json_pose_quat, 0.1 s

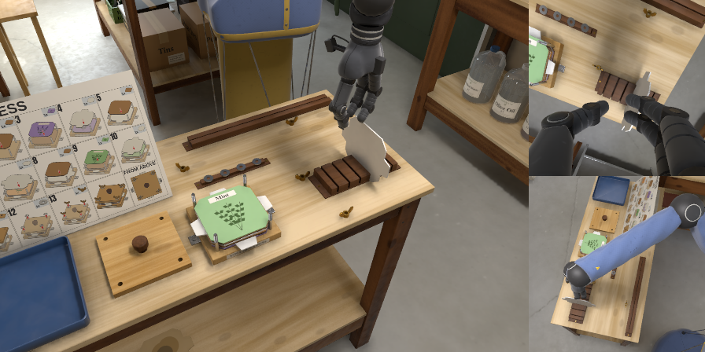R 844 37 1046, 3 -3 -100, -57 82 -4, 26, tips 0 -25 177, 15 23 178, -15 23 178. Base. Camera 1572 -300 1626, -70 14 -70, 20 98 0
{"arm": {"position": [0.844, 0.037, 1.046], "rotation": [0.007, -0.300, 0.954, -0.020], "gripper": 0.026, "thumb": [0.000, -0.025, 0.177], "index": [0.015, 0.023, 0.178], "middle": [-0.015, 0.023, 0.178]}, "base": [0.000, 0.000, 0.000]}

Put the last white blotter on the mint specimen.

{"arm": {"position": [0.839, 0.076, 1.049], "rotation": [0.002, -0.193, 0.981, 0.004], "index": [0.015, 0.024, 0.178]}}
